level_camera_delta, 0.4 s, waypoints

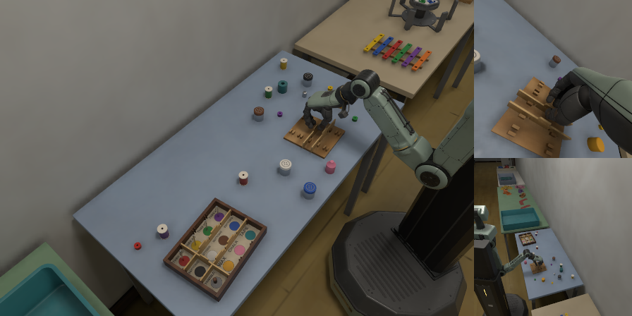R 251 969 949, 0 100 0, -80 0 60, 13, tips 19 40 149, 30 72 150, 8 72 150, -13 48 79. Base. Camera 1025, -3 77 64, 100 4 0

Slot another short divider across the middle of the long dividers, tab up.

R500503500500500500496t501503500i500497500m500496500r500500500 B500500500
